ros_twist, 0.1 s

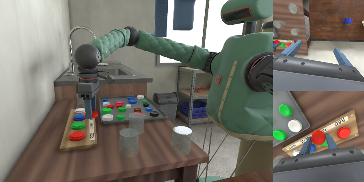R 752 158 65, -1 0 -100, 8 100 -1, 47. L 559 522 334, 0 0 -100, 0 100 0, 110. Camera 622 776 301, -7 -97 -24, -100 6 1

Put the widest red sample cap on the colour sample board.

right_twist: {linear: {x: 0.058, y: 0.216, z: -0.022}, angular: {x: 0.00, y: 0.00, z: 0.00}}
right_gripper: {position: 0.042}
left_twist: {linear: {x: 0.000, y: 0.000, z: 0.000}, angular: {x: 0.00, y: 0.00, z: 0.00}}
left_gripper: {position: 0.110}
